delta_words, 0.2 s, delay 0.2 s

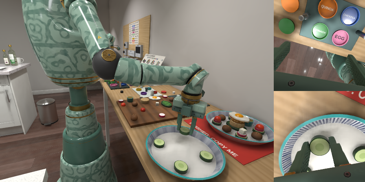R 196 307 462, -1 100 1, 84 2 -55, 37. L -230 165 1241, 0 100 0, 44 0 -90, 110. Base. Camera 357, 1 32 95, 100 -2 0

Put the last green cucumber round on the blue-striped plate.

R down 25 ccw 1 close 3 L right 0 B500500500
